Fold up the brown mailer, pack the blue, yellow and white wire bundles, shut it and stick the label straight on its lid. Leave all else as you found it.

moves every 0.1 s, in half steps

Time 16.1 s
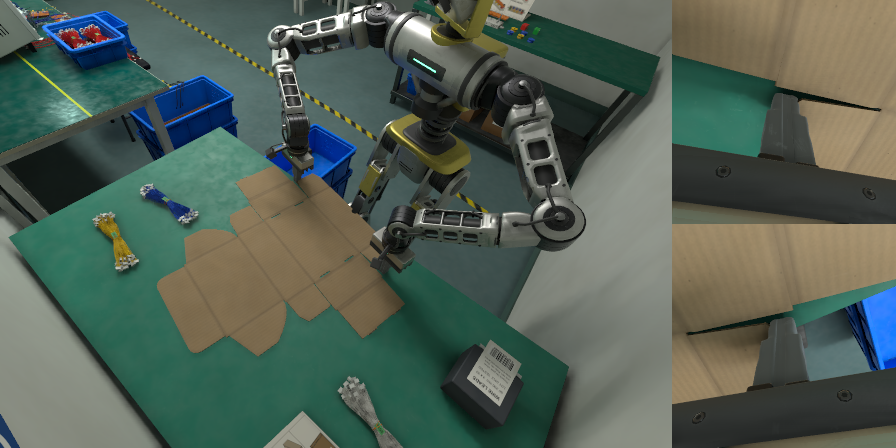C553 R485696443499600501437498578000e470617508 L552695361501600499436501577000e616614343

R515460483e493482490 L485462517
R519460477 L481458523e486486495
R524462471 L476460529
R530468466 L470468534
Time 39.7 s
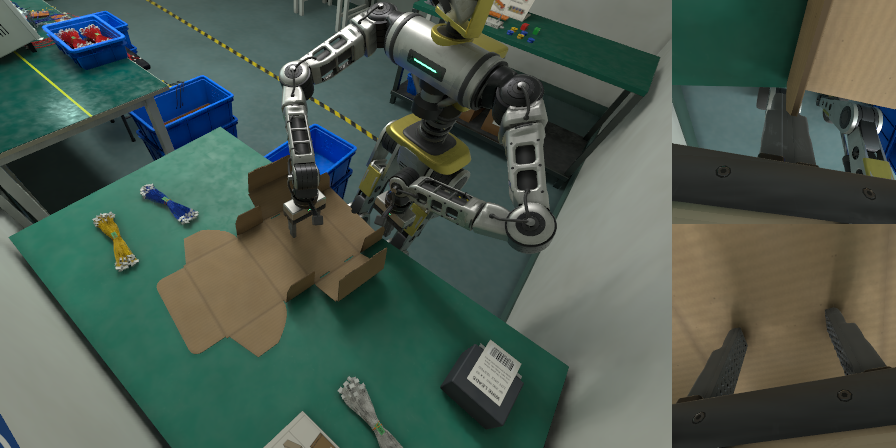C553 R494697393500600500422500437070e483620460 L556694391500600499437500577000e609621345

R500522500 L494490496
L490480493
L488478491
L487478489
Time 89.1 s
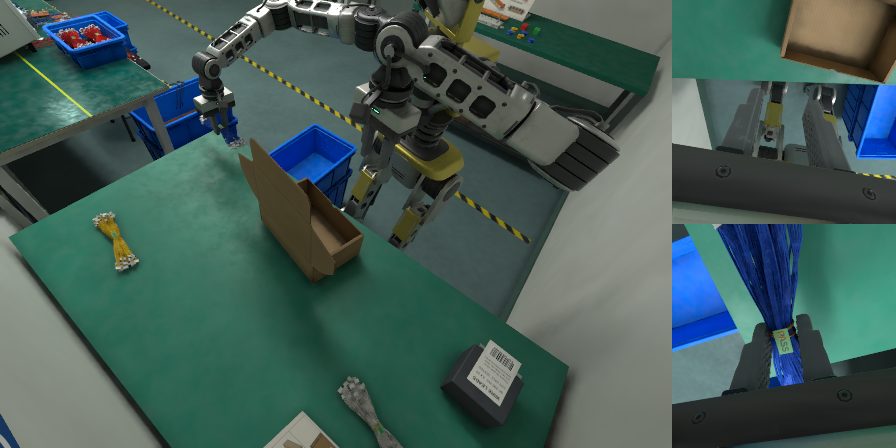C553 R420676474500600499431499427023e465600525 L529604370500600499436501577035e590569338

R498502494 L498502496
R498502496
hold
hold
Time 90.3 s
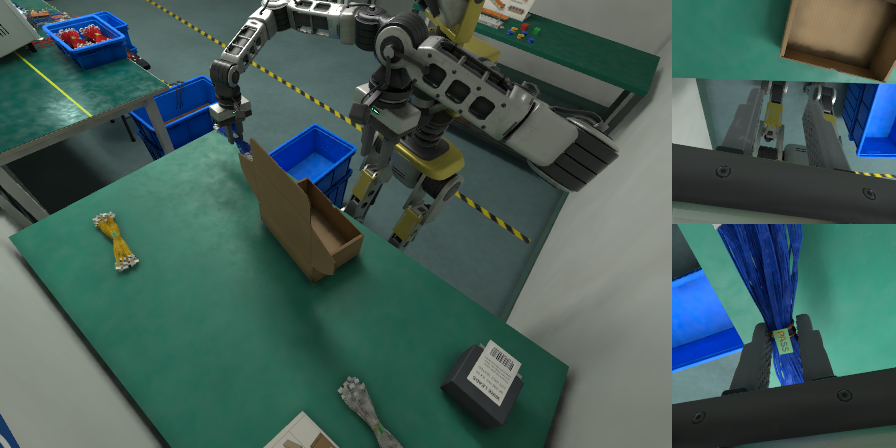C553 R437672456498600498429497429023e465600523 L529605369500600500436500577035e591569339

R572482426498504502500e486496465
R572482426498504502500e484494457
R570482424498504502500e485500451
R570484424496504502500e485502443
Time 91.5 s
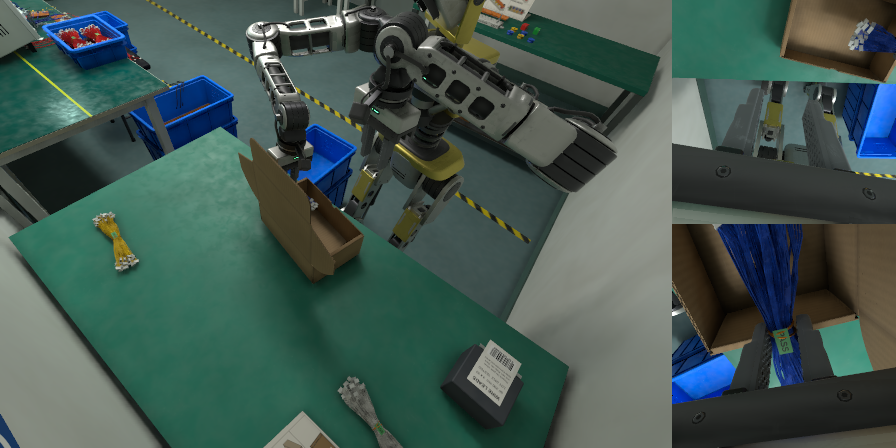C553 R483666404492599494424490436023e461603476 L529605369500600499436501577035e591570339

R566502419498502502500e531504409
R566502417e539500408
R562502423e542502416
R536500454498500500500
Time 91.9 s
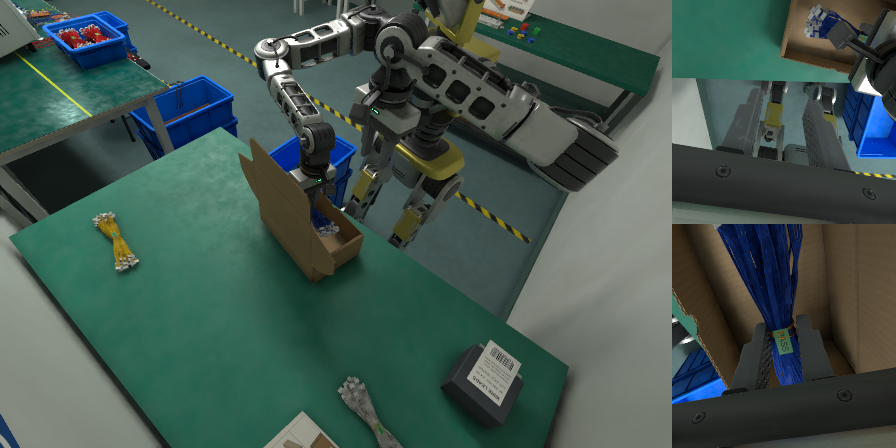C553 R497666387491599493423489437023e469604456 L529605369500600500436500577035e591569339

R511498487
hold
hold
R500500500
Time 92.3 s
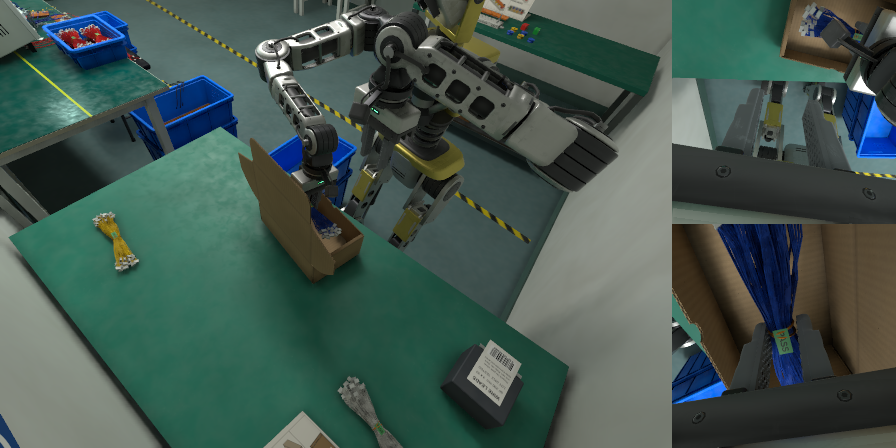C553 R497666386491599492423488437023e470604455 L529605369500600500436500577035e591569339

hold
R498500500
hold
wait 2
R490534491
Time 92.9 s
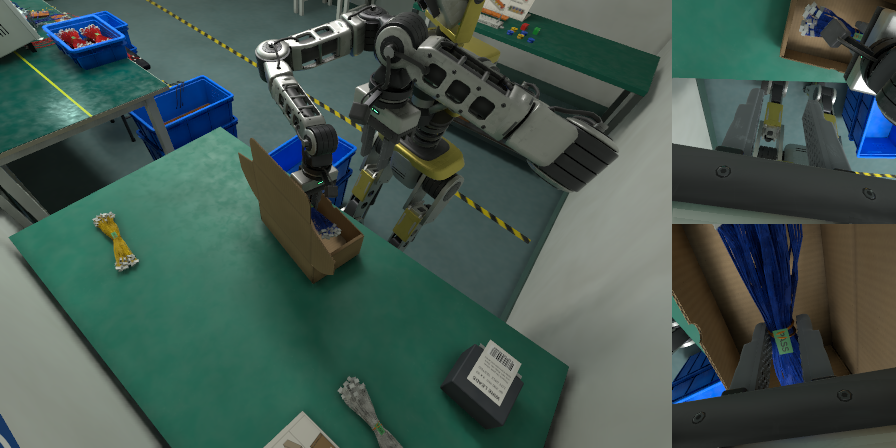C553 R497666386491599492423488437023e470604455 L529605369500600500436500577035e591569339

R481568483
R483580481
R487576485
R490570491
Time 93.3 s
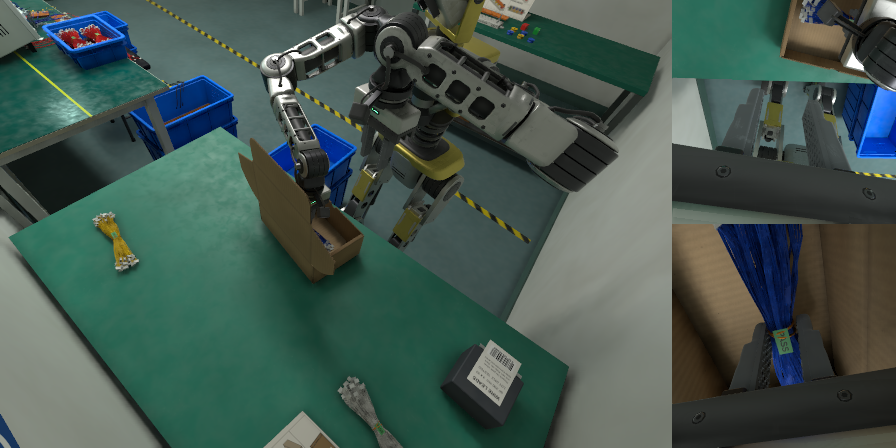C553 R494683383491599493423489437023e473613453 L529605369500600500436500577035e591569339

R492562494
R494552496
R496542496500500502513e512514493
R498524498
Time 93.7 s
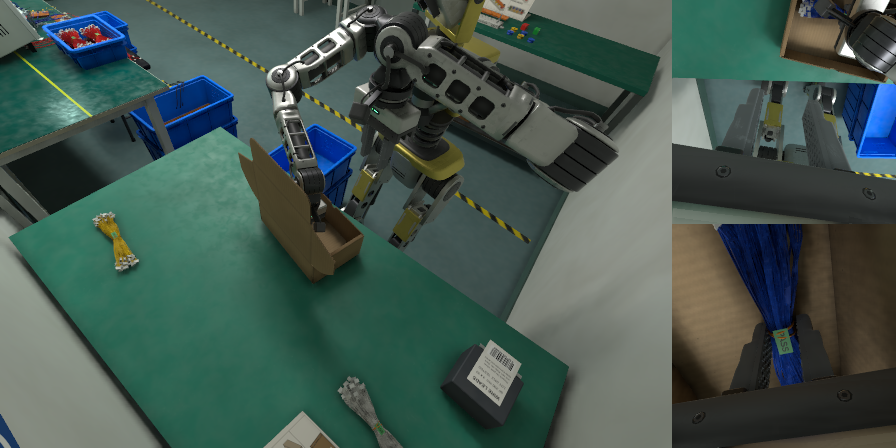C553 R492695382491599493423488437026e477619451 L529605369500600500436500577035e591569339

hold
hold
hold
hold
hold
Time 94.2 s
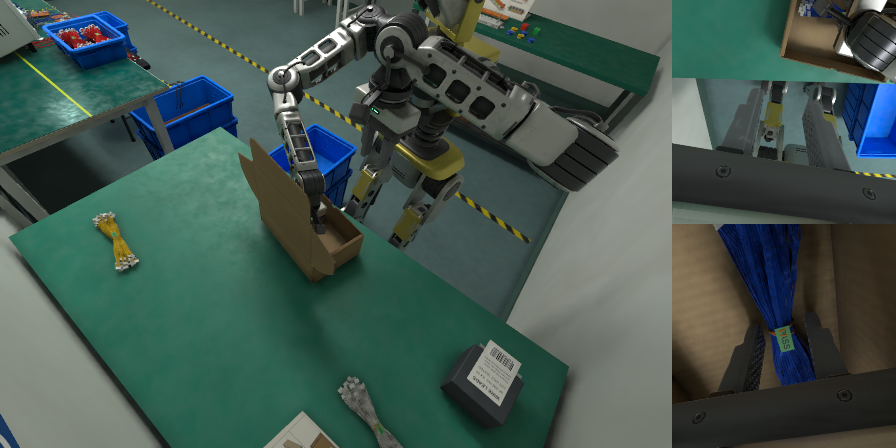C553 R492696381490599492423488437036e477619451 L529605369500600500436500577035e591569339

R504462502 L508526460496518500519
R508424506 L514552423490538501500
R508412506 L519562409488544501500
R510414507 L517560409488542501500
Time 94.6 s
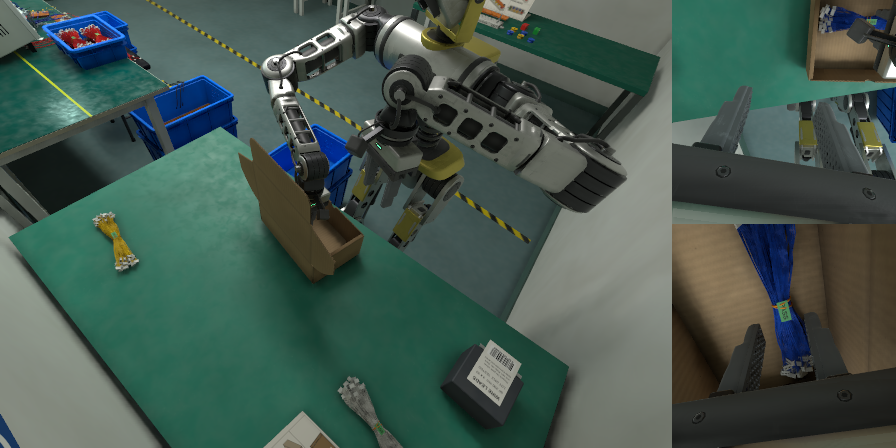C553 R494680383490599492423487437036e473613453 L532615353498600493459506591054e598576336

R508414506e486454503 L515558411488542501500
R505418512500500498500e483454509 L515558411488544501500
R486444547502508496500e470470540 L515560409488546501500
R466470582504516494500e458482572 L515560411488546501500
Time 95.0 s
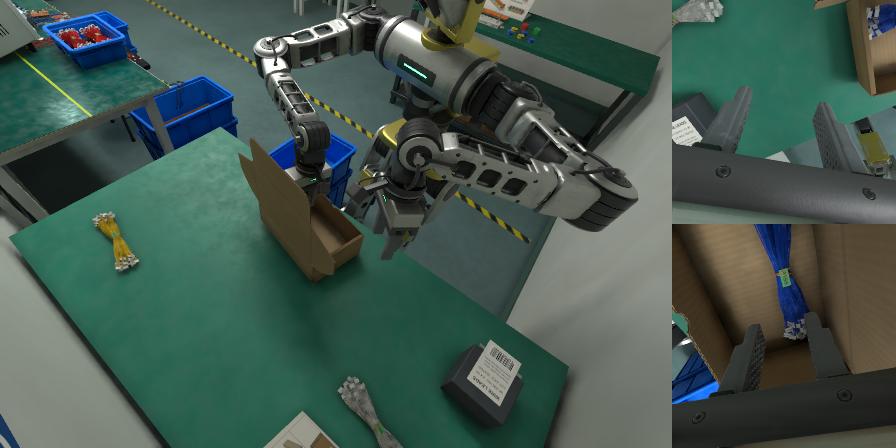C553 R492665390491599493421489440036e469604457 L535629333494599486491514599054e608584334

R457480598504518494500 L513558413486546501500
R457480600504518494500 L513558411486546501500
R457480598504518494500 L513560411488546501500
R457482600504518494500 L511560412488546501500e524518503
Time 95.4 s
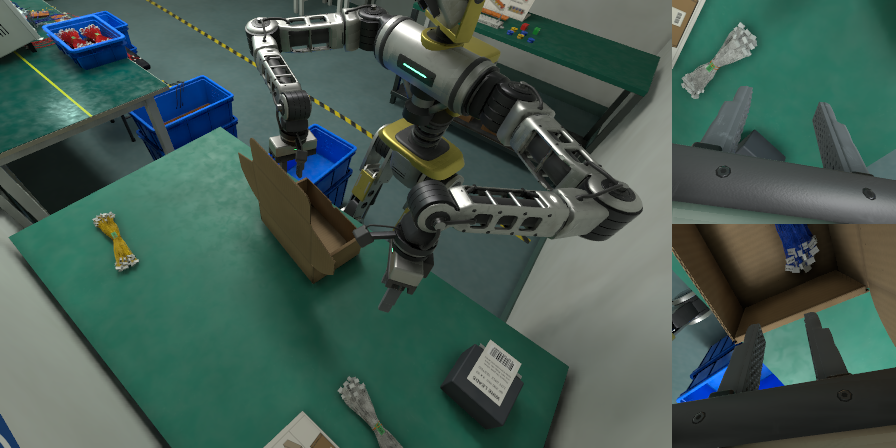C553 R483660412495600497413494451036e460601478 L538642313487597480525523594054e616591334

R457482600504518494500 L511558412486548503500e520514503
R457480598502518494500 L511556412486546503500
R457480598504518494500 L511560412488544501500
R461482592504516494500 L510560414488544501500
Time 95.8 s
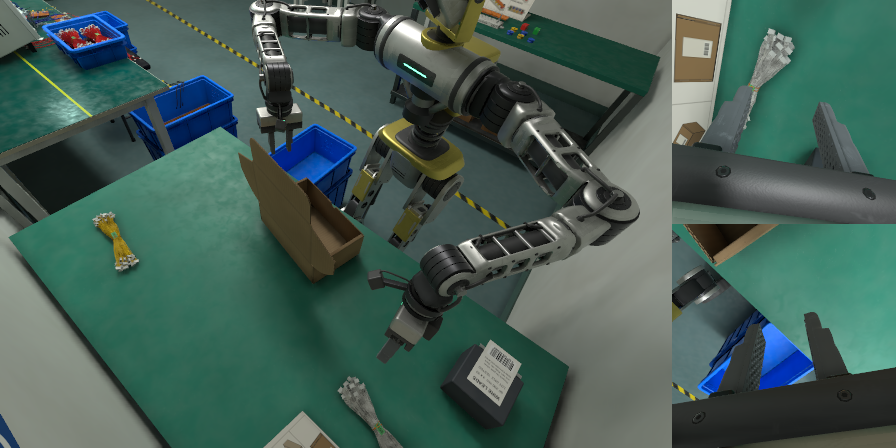C553 R473656434499600499407499464036e459599502 L541656294478595477555531577054e618595335

R475488555502510496500 L510562416490538501500
R493498518 L510564416490532501500
R500502500 L508566416492528504500
L508562424494522504500
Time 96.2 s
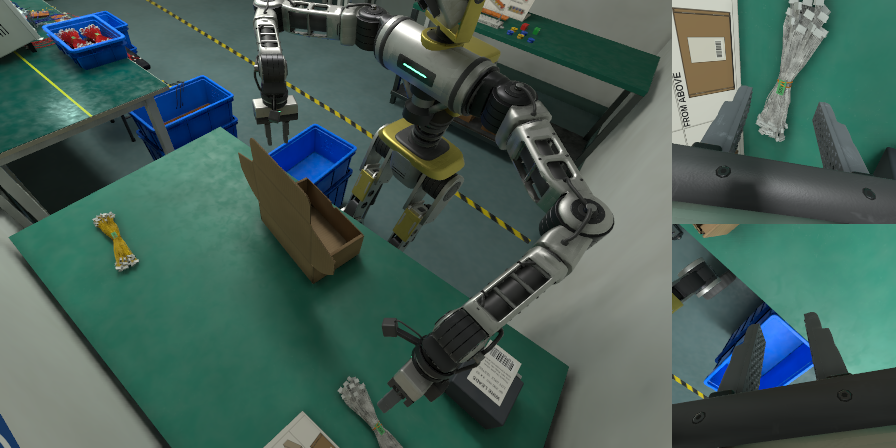C553 R471655439500600500406500466036e460598510 L544670275472593477571536560054e613601334

L504536456496512502500
L499510488
hold
L496498502500500500500
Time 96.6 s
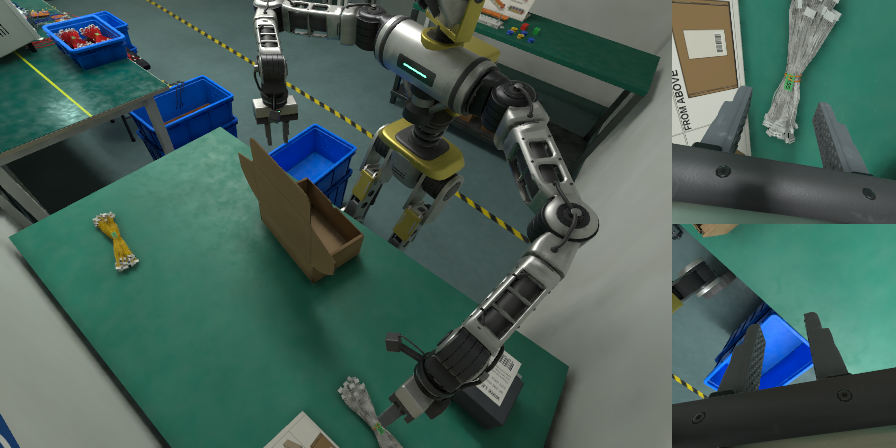C553 R471655439500600500406500466036e460598510 L544673272471593477573537557054e609604334

hold
L498506500500500500492
L494534494
L489564487
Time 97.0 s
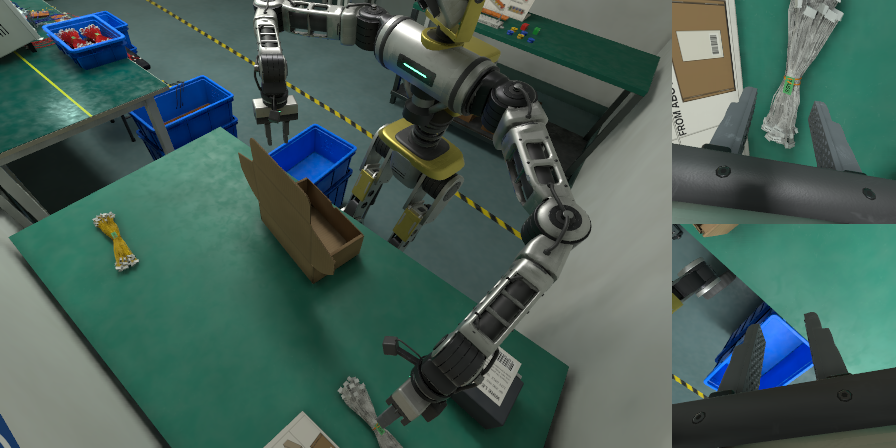C553 R471655439500600500406500466036e460598510 L543678271471593477573537557046e607606334

L487574485
L489566487500498500500
L490554491
L492544494500500500488
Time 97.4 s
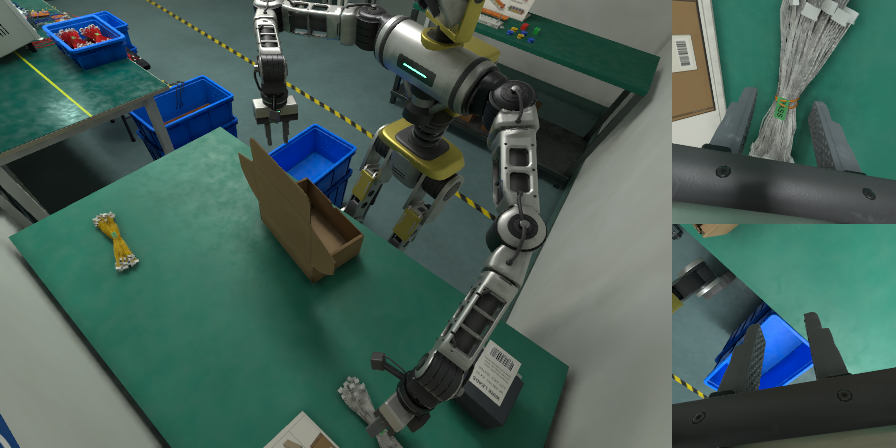C553 R471655439500600500406500466036e460598510 L541692268471593477573537558046e595615337

L496526496
L500512500498500500493
L500504500
L500502500500500500497
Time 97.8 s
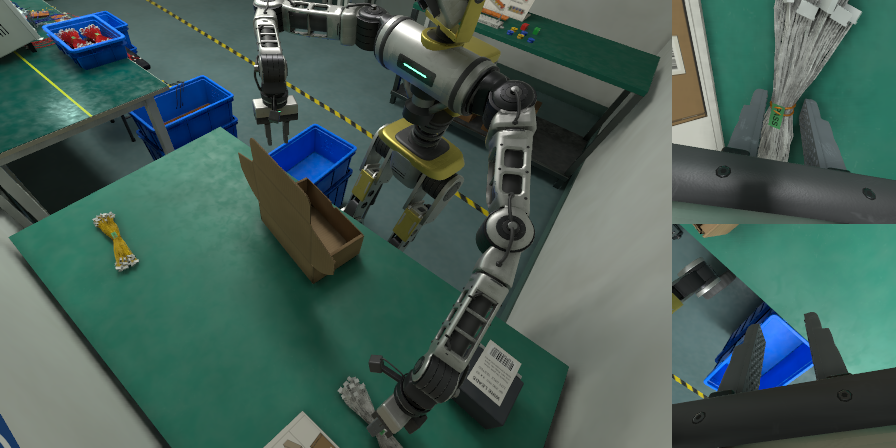C553 R471655439500600500406500466036e460598510 L541695268471593477573538557027e591618338

L498502500
L500502500
hold
hold
L500500500500500500473
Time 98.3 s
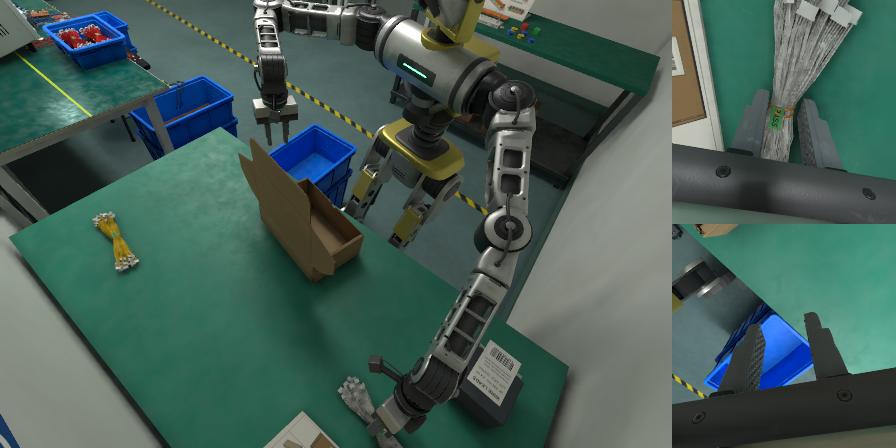C553 R471655439500600500406500466036e460598510 L540695268471593477573537557027e591618339

hold
hold
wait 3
L498502498
hold
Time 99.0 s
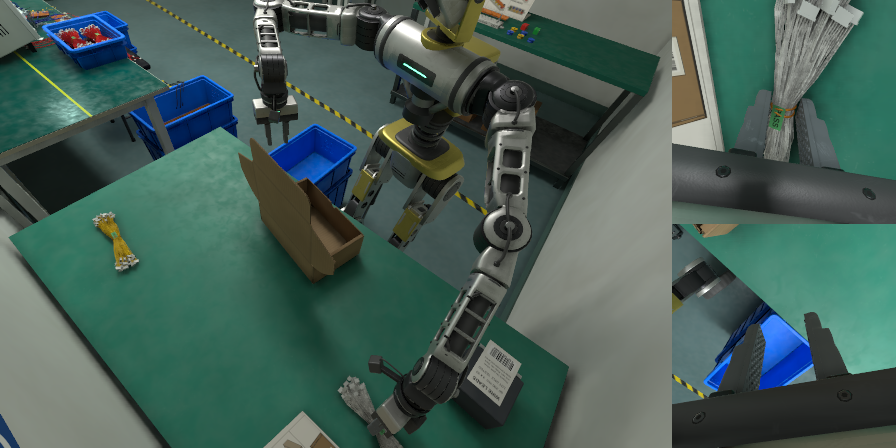C553 R471655439500600500406500466036e460598510 L540695268471593477573537557024e590618339

hold
hold
L506464502e541466482
L512428509
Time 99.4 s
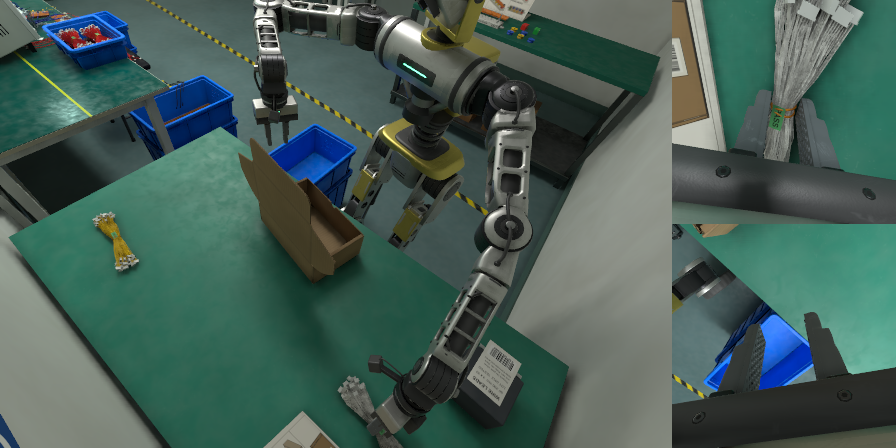C553 R471655439500600500406500466036e460598510 L540692268471593477573538557024e593615337

L517410513
L513408515
L510432545504500496500
L504462584506498492500
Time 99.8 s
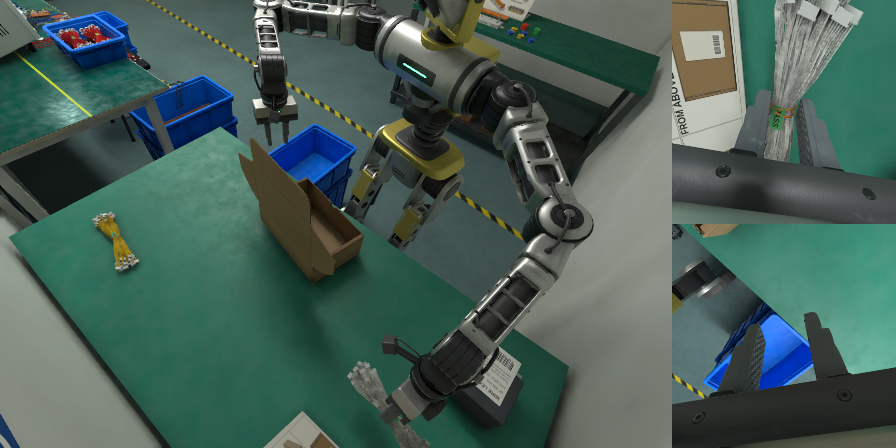C553 R471655439500600500406500466036e460598510 L543674273472593478573536558024e609604334

L501478604508498492500
L500480610509500490500
L500480610509500490500e532478504
L498480608511500491500
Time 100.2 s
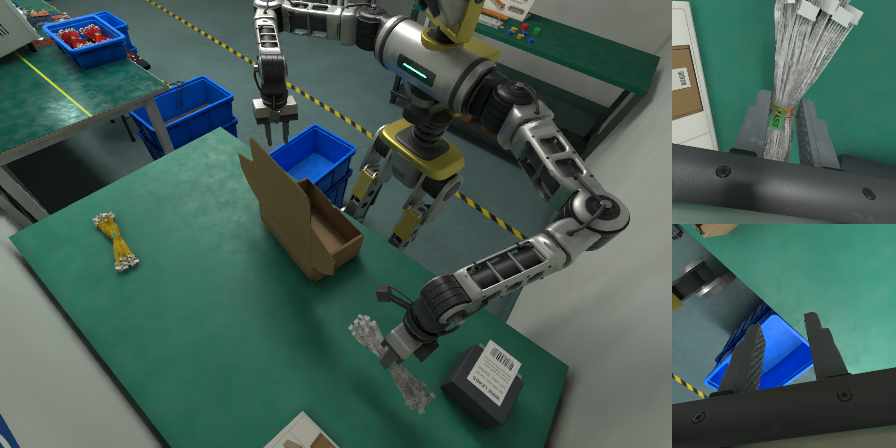C553 R471655439500600500406500466036e460598510 L544669297478596482575528560024e619598335

L496482608511500491500
L492482608509500490500
L481480603506500494500
L467482598504500496500
